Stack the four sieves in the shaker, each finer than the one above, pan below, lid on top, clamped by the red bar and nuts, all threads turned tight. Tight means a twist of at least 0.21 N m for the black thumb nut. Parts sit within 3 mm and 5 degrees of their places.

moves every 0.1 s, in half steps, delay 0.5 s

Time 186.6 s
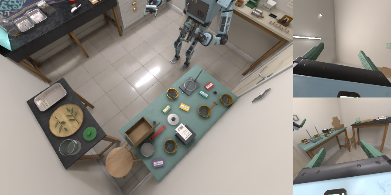C568 R505745580484507401401500516110e564762688 L573698476418445483471566431110e684760510

L529518582365484518500
L530540562369488516500
L531556539373492516500
L531566518378496512500e539428479
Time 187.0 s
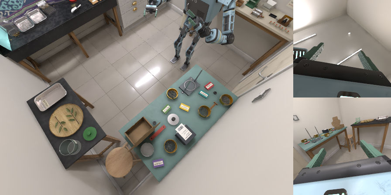C568 R505745580484507401401500516110e564762688 L579679497423442527489470405110e689746496

L533570495385500508500e542428484
L537568473393502502500e541436489
L541564458401504499500e538444496
L544556447410504495500e537450501
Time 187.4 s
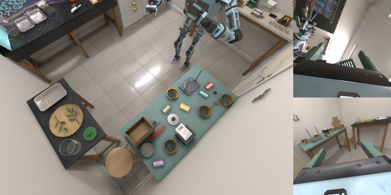C568 R505745580484507401401500516110e564762688 L585684513423480561507403476110e696731487

L544546439418504493500e534454504
L544540437427506489500e532460505
L544528437436504488500
L542518440446504488500
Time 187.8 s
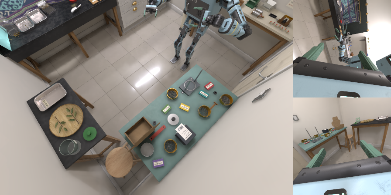C568 R505745580484507401401500516110e564762688 L593699510423529557512419557110e705716483

L539514450456502489500
L533510459466502489500
L526506468474502491500
L518502476483500492500e509486503
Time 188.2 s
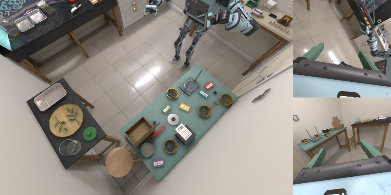C568 R505745580484507401401500516110e564763688 L603709497428562532512465593110e713706484

L509500489491500497500
hold
L500502500
hold
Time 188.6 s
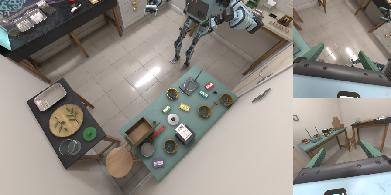C568 R505745580484507401401500516110e564763688 L611712486434574513512494599110e717701486

hold
hold
R499500498501500502500
R496498498501502504500
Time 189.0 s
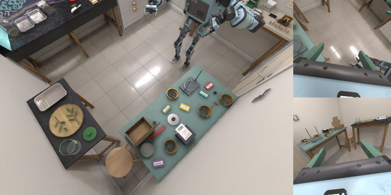C568 R505745580484507401401500516110e564762688 L613712484436576508512500599110e719699486

R492494496501502509500
R490492492503504515500
R486490490503506522500
R483486490503506527500
R479480487503506529500e479492495
R478476486503508534500e476490497
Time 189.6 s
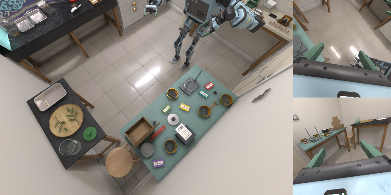C568 R504745580484507402401499516110e564762688 L613712484436576508512500599110e719699487

R477472484505510540500e476492492
R477466484506510544500e474494491
R478456481505510550500e471492488
R478452481505512554500e471492488
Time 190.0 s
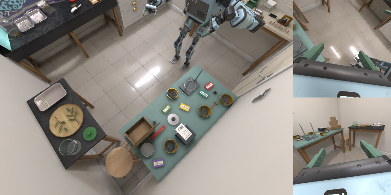C568 R502743578479506402403483520110e562763687 L613712484436576508512500599110e719699487

R481444482503512558500e469490487
R485434481502512564500e468488488
R490428482503514568500e467484486
R498422482503514573500e465482487
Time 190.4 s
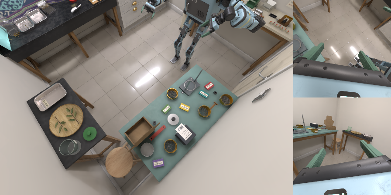C568 R497736574471502404414455525110e556761685 L613712484436576508512500599110e719699487

R508416483501514577500e465480487
R518412483499514580500e463480489
R530410484498514583500e463478489
R542412486498514586500
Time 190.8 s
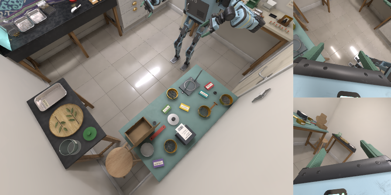C568 R492724570464490407445422530110e549758682 L613712484436576508512500599110e719699487

R554414488497512589500 L500498500
R566422487497512592500
R576432487495512593500
R585442491493510597500e466466492
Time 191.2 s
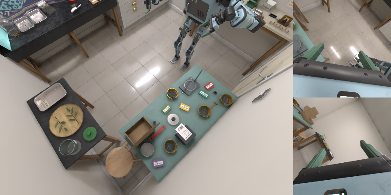C568 R494705566466470411500405532110e541754679 L613712484436576508512500599110e719699487

R591456492493508597500e467464493
R594474492493508597500e469464494
R595490494492508599500e471462496
R593508495492506599500e472460497
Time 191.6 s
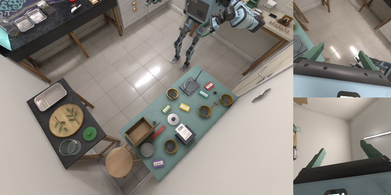C568 R506687563484450415562428530110e533748677 L613712484436576508512500599110e719699487

R586526495494504598500e474460498
R574540496493502597500e476460500
R561552497494500595500e479460502
R546564500496500594500e481460503
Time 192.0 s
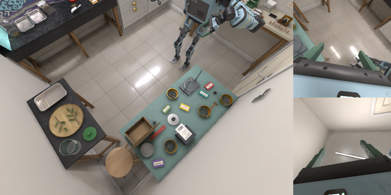C568 R525677561517446418596491526110e526741675 L613712484436576508512500599110e719699487

R531570503498498593500e482460505
R517576503500498589500e484462506
R499574506500498587500e487462506
R483576507504496584500
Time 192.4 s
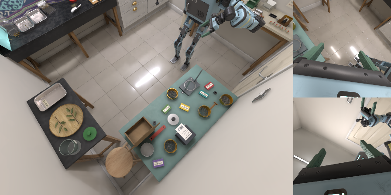C568 R544682560548467419577561521110e521733675 L613712484436576508512500599110e719699487

R470572508506496580500
R459564511507498575500
R450558515509498571500
R442550517510498568500
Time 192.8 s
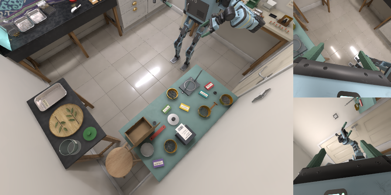C568 R551697560560504420519596519110e517724676 L613712484436576508512500599110e719699487

R439542520511498563500
R437534521512498557500e498472511
R435526522512500554500e498472511
R437520521512500550500e498478508
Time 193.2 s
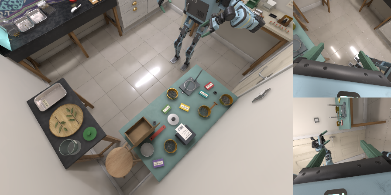C568 R545713562547541422460589522110e515717677 L613712484436576508512500599110e719699486

R441514520511500545500e500484507
R444506521511502541500e500484507
R451504521511502534500e500486507
R457502519509502528500
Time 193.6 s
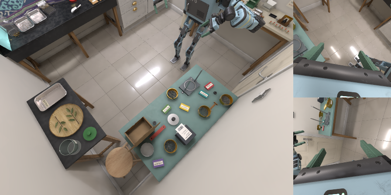C568 R532723566523564427423558527110e514711680 L613712484436576508512500599110e719699487

R462498516508502523500
R468500514506502520500
R476498511506502516500
R484498508505502511500
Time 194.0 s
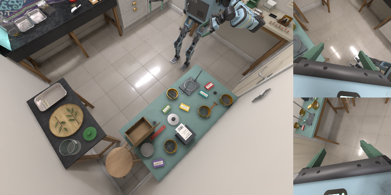C568 R519726571498574433408525531110e514707682 L613712484436576508512500599110e719699487

R491500504
hold
hold
hold
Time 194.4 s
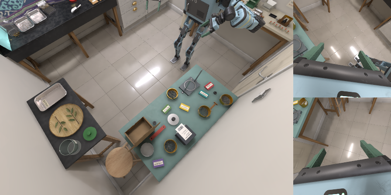C568 R510726575483576438406506533110e514705683 L613712484436576508512500599110e719700486

B501499500
B503498502
B507497504
B511496506
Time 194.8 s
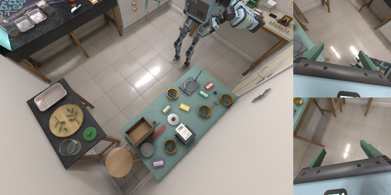C568 R508726576478577440406500534110e515705683 L613712484436576508512500599110e719700486

B515494507
B518492509
B522491511
B526489513
R499500498 B529488515
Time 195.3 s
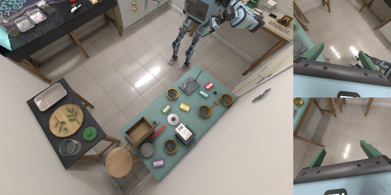C568 R506725574479577439406500533110e513705682 L612712483436576507511500599110e718700486

B532487517
B535485518
B539484520
B542483521
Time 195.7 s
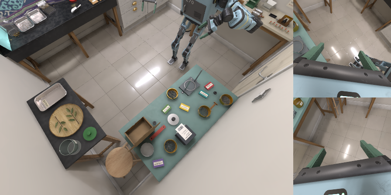C568 R499725567481577439405500531110e503705675 L607712479436576505508500600110e714700485

B545482523
B547480524
B550479526
B553479527
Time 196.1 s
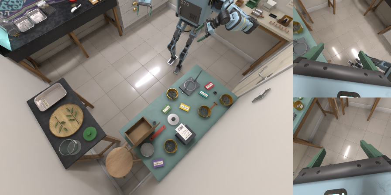C568 R487725553484577438403500525110e486705662 L600712471435576502503500600110e706700483

B556478528
B558477529
B559476531
B561475532
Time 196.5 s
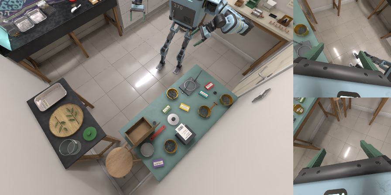C568 R472725533488577437402500518110e464705642 L590712459435576498496500600110e696700479

B563475532
B565474533
B566474534
B567473534
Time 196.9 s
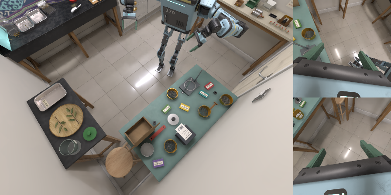C568 R455725507494577436400500510110e438705616 L579712444436576492487500599110e683700474

B568473534
B569472535
B570472536
B570473536
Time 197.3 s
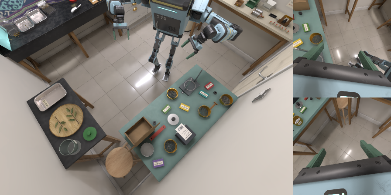C568 R439725477501577436400500500110e411705584 L569712426437576485477500597110e669700466

B570473536
B570472535
B570472535
B569473535
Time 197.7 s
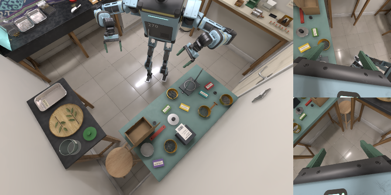C568 R425725442507577436401500489110e387705546 L560712406439576479467500594110e655699456

B568473535
B568473535
B567473534
B565474533
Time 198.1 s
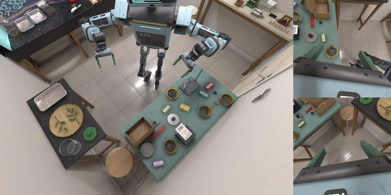C568 R415725405514577437402500478110e365705504 L553712384442576472457500590110e642699445

B564475533
R503498501498500501500 B562475532
B560476531
B558477529
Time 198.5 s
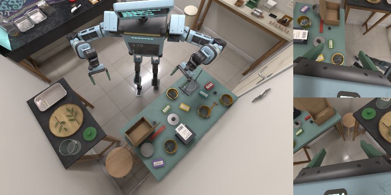C568 R409725369521577439405500468110e349705462 L548712362445576466448500585110e631700432

B556477528
B554478528
B551479527
B548480525
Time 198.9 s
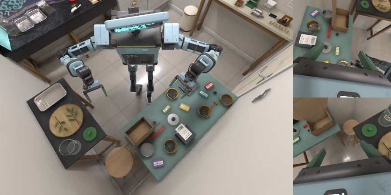C568 R407725334526577441409500459110e338705420 L546712341449576461439500580110e621700419

B546481523
B543483522
B540484520
R501500502 B537485519
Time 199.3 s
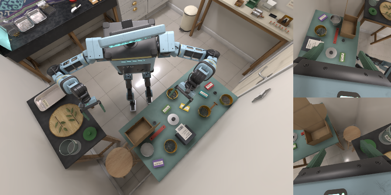C568 R408725304532576444413500451110e331705383 L546712323452576457433500574110e614700407

B533486517
B530487515
B527488514
B523490512
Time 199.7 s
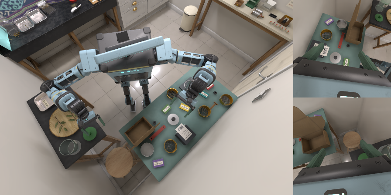C568 R411726279535577446416500445110e329705352 L547712308455576453428500569110e609700396

B519492510
B516494508
B512495506
B508496504
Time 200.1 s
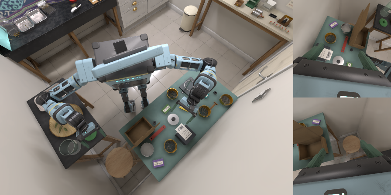C568 R413726262538576448419500441110e328705329 L548712298458576451424500565110e605700388

B505498503
hold
hold
hold
